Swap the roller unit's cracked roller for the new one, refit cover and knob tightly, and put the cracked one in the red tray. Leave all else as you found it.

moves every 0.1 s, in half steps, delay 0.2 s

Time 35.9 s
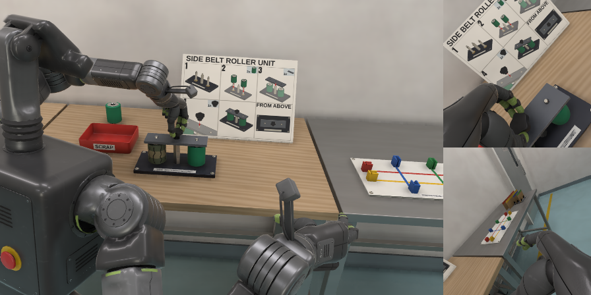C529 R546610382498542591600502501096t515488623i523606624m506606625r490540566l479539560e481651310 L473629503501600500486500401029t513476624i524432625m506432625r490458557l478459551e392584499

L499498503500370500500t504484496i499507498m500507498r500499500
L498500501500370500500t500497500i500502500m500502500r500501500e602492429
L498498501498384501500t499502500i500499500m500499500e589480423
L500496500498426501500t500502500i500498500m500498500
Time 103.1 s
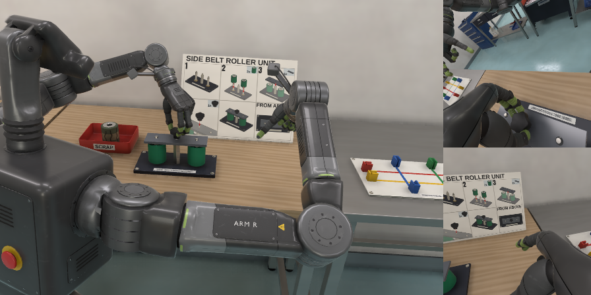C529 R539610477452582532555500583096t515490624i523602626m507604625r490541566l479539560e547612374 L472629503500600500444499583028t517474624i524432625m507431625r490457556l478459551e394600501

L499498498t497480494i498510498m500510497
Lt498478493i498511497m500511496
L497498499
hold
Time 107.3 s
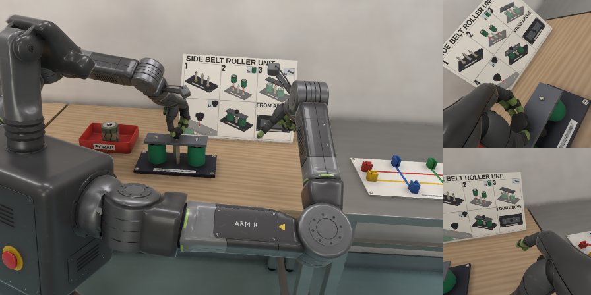C529 R539610477452582532555500583096t515490624i523602626m507604625r490541566l479539560e547612374 L473629503499600500434499424028t516475624i524433625m506431625r490460558l479459553e377583503

L498498504499612498500t499484495i499507498m500508497r499499499
L498500504501608497500t499479494i499510498m500510497e505554511
L498500504501608497500t500476492i499511497m500511496r500499499
L498498504501612497500t500474492r500499499e549542500
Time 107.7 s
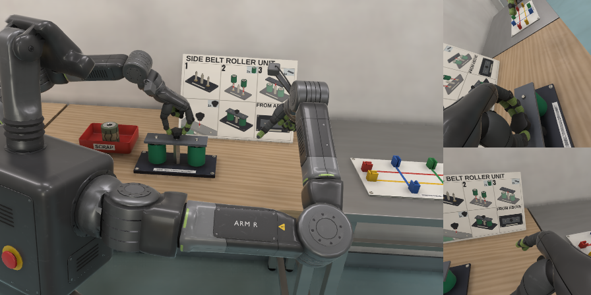C529 R539610477452582532555500583096t515490624i523602626m507604625r490541566l479539560e547612374 L473629503499600500401499489028t516475624i524433625m506431625r490458557l478458551e372593506

L499500503499618498500t499475492
L499500503499624498500t499477493
L501500502499628498500t498478493i498509497m499510496e626504465
L501498502499600498500t498481495i498508498m499509497
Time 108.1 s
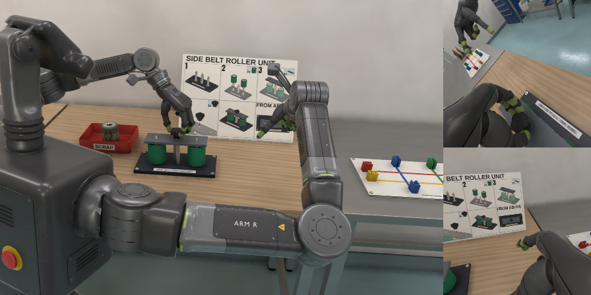C529 R539610477452582532555500583096t515490624i523602626m507604625r490541566l479539560e547612374 L472629503500600501418499558027t517475624i524433625m507432625r490457556l478458551e384600505

L500498500499558498500t498482495m499508497
Lt497483495
L500498500500504500500
hold
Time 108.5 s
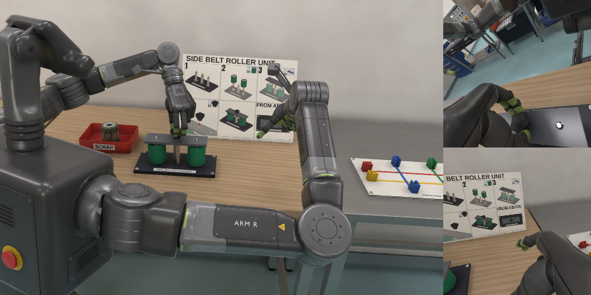C529 R539610477452582532555500583096t515490624i523602626m507604625r490541566l479539560e547612374 L472629503500600500460501592028t517474624i524433625m506431625r490457556l478458551e397599500

Lt497481495m500509497
L499498498t497480494i499510497m500510497
hold
hold
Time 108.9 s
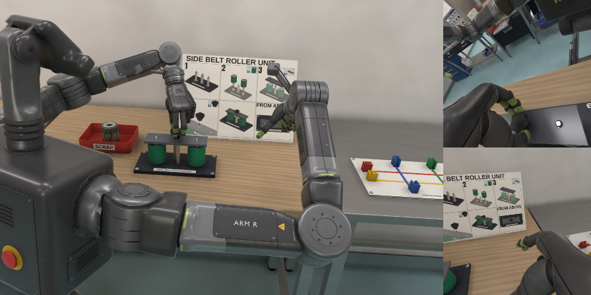C529 R539610477452582532555500583096t515490624i523602626m507604625r490541566l479539560e547612374 L472629503500600500461500592028t517474624i524432625m506431625r490457556l478458551e397599500

hold
L500498500500498500500t498484495i498507498m500508497
L503498501500488500500t499494498i499503499m500503499
L503498501502450499500t500501500i500499500m500499500
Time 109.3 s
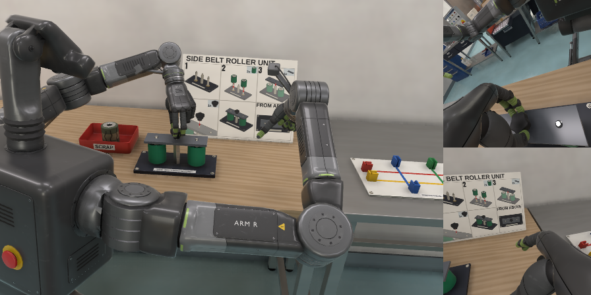C529 R539610477452582532555500583096t515490624i523602626m507604625r490541566l479539560e547612374 L472629503500600500461500592028t516475624i524433625m506431625r490457556l478458551e397599500

L501500502502408499500t500501500
L498498501499380498500t500501500i500498500m500497500e384494533
L496498500498374497500t500501500i500498500m500497500
L496496498500380496500t501501500e411448507
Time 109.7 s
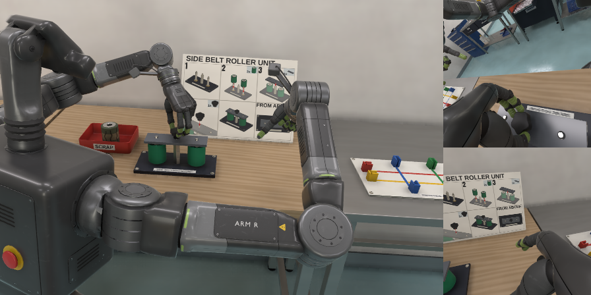C529 R539610478452582532555500583096t515490624i523602626m507604625r490541566l479539560e547612374 L473629503499600501423499564032t515477624i525430625m506430625r490457556l478458551e384600505

L498496497501388497500i500499500
L498496497499394498500r500500501e468422486
L499498498499396498500
L497498499499394498500
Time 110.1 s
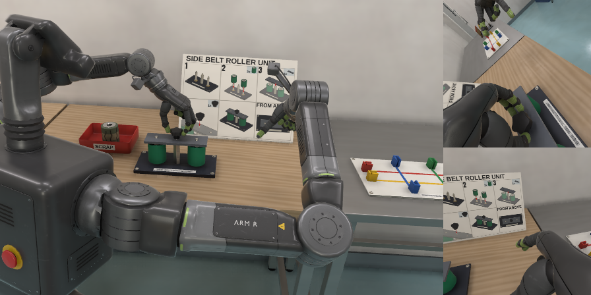C529 R539610477452582532555500583096t515490624i523602626m507604625r490541566l479539560e547612374 L473629503499600500400499495035t516479624i525429625m506428625r490457556l478458551e371589505

L499498498499392498500
L499498498499388498500
L499496498502382499500e581442460
L497496499500376500500
